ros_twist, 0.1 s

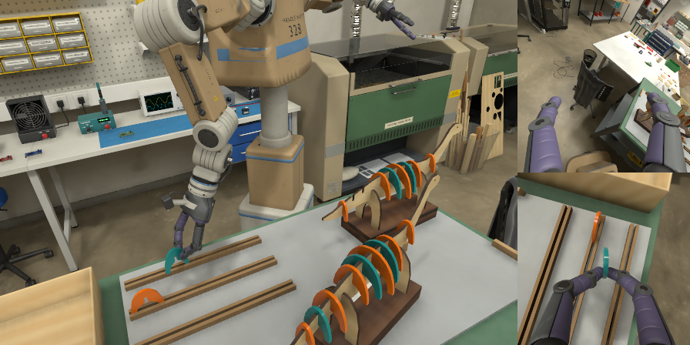R -10 -640 101, -26 -37 -89, -85 52 3, 0, tips 0 -7 145, 0 9 146. L 425 292 438, 78 -35 -52, -12 -90 43, 126, tips 0 75 146, 0 -74 147. Base. Camera 381 -1117 619, -33 81 -49, 94 35 -6

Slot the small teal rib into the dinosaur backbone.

right_twist: {linear: {x: 0.182, y: 0.062, z: 0.008}, angular: {x: -0.07, y: 0.08, z: 0.67}}
right_gripper: {position: 0.000}
right_thumb: {thumb_x: 0.000, thumb_y: 0.000, thumb_z: 0.000}
right_index: {index_x: 0.000, index_y: 0.000, index_z: 0.000}
left_twist: {linear: {x: 0.000, y: 0.000, z: 0.000}, angular: {x: 0.00, y: 0.00, z: 0.00}}
left_gripper: {position: 0.126}
left_thumb: {thumb_x: 0.000, thumb_y: 0.000, thumb_z: 0.000}
left_index: {index_x: 0.000, index_y: 0.000, index_z: 0.000}
cmd_vel: {linear: {x: 0.000, y: 0.000}, angular: {z: 0.00}}
